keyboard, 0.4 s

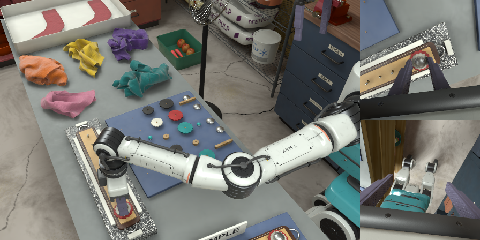R 470 643 1083, 6 95 -31, 83 12 54, 128. L -159 853 516, 0 100 -1, 23 -1 -97, 37. Base. Camera 923, 0 71 71, 100 0 0

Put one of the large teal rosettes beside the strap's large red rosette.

L> r28
